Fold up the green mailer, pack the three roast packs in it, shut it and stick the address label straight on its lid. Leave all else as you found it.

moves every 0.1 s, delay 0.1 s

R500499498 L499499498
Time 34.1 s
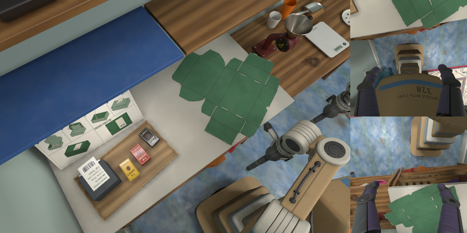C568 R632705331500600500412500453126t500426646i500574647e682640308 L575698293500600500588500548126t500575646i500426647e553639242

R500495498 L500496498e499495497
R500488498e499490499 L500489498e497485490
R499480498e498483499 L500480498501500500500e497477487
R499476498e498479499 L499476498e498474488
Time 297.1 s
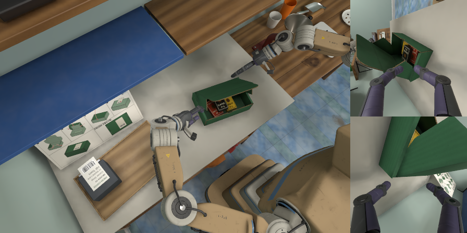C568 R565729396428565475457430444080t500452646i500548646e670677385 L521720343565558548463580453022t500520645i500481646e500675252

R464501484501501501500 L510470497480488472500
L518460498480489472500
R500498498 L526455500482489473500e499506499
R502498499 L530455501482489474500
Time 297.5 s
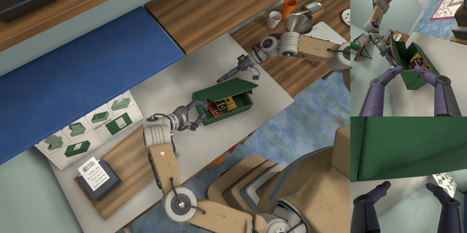C568 R552730391427564476457430444080t500452646i500548646e655678381 L526705342578542546507568427022t500520645i500481646e500677256

R501499498500500500500 L535466505487492481500
L543479511492495488500
L549489516497498494500
L551495518
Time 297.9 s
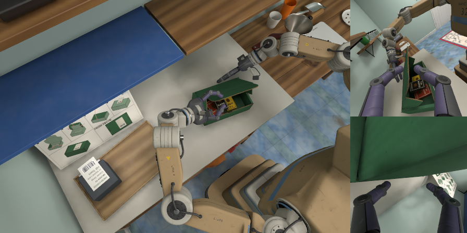C568 R552730391428564476456430444080t500452646i500548646e655678381 L542692346582531549530550419022t500520645i500481646e499684255

L550499518501500499500
L548500517
L534499511
L517499505
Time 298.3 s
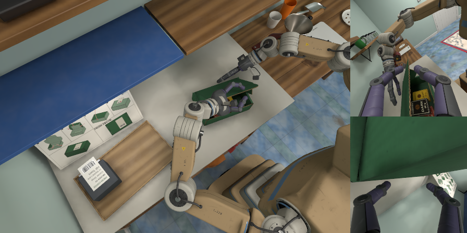C568 R552730391427564476457430444080t500452646i500548646e655678381 L562692353583530548530549418022t500520645i500481646e502690264

hold
L502500499
hold
hold
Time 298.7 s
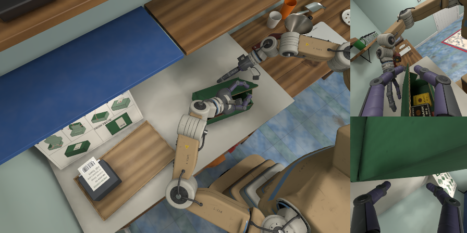C568 R552730391427564476457430444080t500452646i500548646e655678381 L564692354582529549530550419022t500520645i500481646e503691266

R503502496499501500500 L501499500t500498500i500503500
R505505493 L502500501t500496500i500505500
R505505493499501500500 L502502502
R504504494 L501504502t500496501i500505500
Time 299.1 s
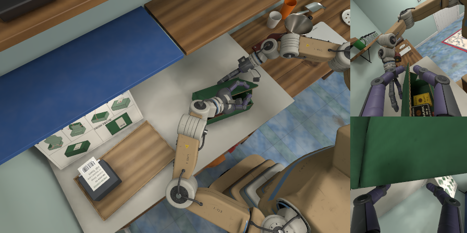C568 R553732389427564476456429445080t500452646i500548646e657679382 L565693355582529549530550419015t500517645i500485647e503691267

R503502496 L500504501t500496500i500505500
L500504502t500496500i500505500
L500505502t500495500i500505500
L500506502t500496500i500505500
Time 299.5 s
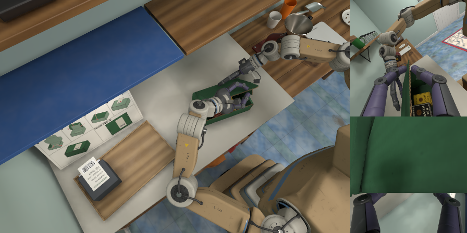C568 R553733388427564476456429445080t500452646i500548646e658679382 L564696356582529549530550419005t500512646i500490647e503692267

L502508499502500501500t500496500i500505500
L504511494504500502500t500495500i500505500e497507491
L505516488505500502500i500503500
L506521484506500502500t500495498i500509496
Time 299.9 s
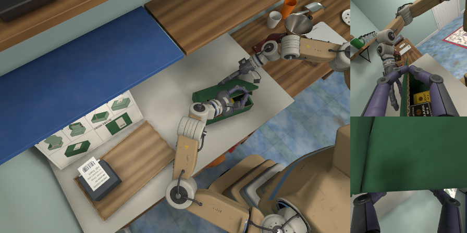C568 R554733388427564476456429445080t500452646i500548646e658680382 L565701354582528550529555421000t500507646i500494647e502696264

L506523485507500503500t500495496i500510494
R501499499 L505523488508499503500t500486491i500523486
L503520493508499503500t500477485i500532477
L501518496508500504500i500532477
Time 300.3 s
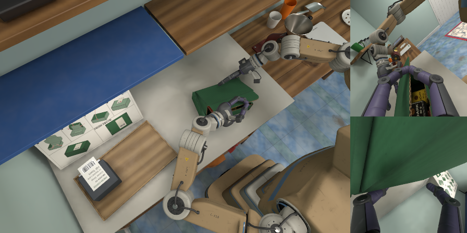C568 R553732389427564476456429445081t500450646i500548646e658680382 L567710349581526554527565429000t500506644i500497645e500704256

L500517499508500504500t500478487
R502500497500499500500 L500518501509499503500
R503501493504495501500t500504500 L500520503509499503500
R504502491508492502500t500505501 L499521505508499504500
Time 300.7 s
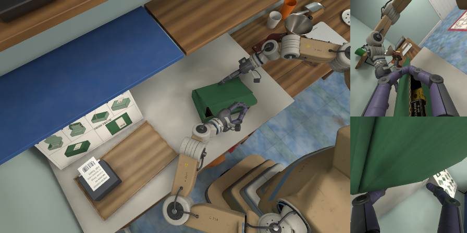C568 R554732389427564476457430443083t500448646i500548646e658680382 L567716347580522556524574437000t500506644i500498644e500708253

R504502491506493502500 L498521507508499504500i500529479
R503502493503496502500t500506501 L499520508509499504500
R503502493502497501500t500507500 L498518508508499503500t500477486
R503501493502498501500t500507500 L498515508507499503500
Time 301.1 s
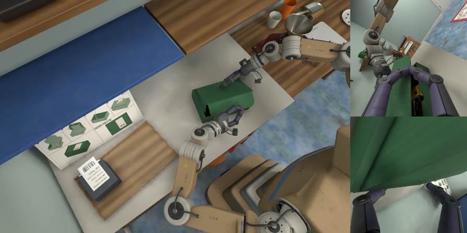C568 R555733388427564476466436431081t500450646i500548646e659679383 L566726350579519559520583447000t500507645i500499644e502714252

R502500494501499501500 L499508505
L500502502
hold
hold
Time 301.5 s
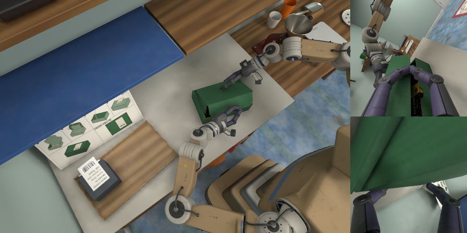C568 R555733387427564477467437430080t500451646i500548646e660679383 L566728351578518560518585450000t500508645i500498644e502715252

R502500498499501500500 L496500507500502500500
R502500499501502500500 L493503513500504500500
R503500498504499501500 L494505513
R504501496507495502500 L496506508
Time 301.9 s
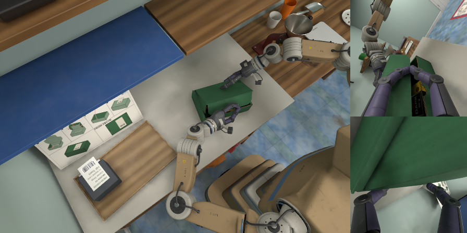C568 R555734387427564478466438429078t500453646i500548646e661679383 L564729354580518557517585449000t500508645i500498644e503715256

R505503494509492503500 L498506504
R506504494510491502500t500499500 L499505502
R507505493509491501500t500497500
R506506494508492501500t500496500
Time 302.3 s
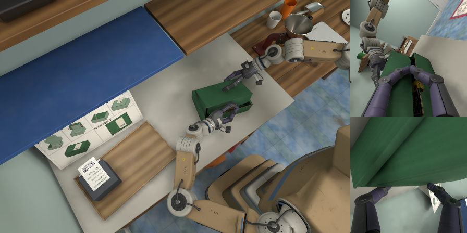C568 R556733386426563479476446419078t500455646i500549646e663678384 L564732356580518557517584449000t500508646i500499644e504715258

R506507494508492501500i500498501 L500498500
R506508494508492501500 L500498499
R507508494509492501500i500497501 L501497496
R507509494510491501500i500497501 L502496493t500481489i500522485
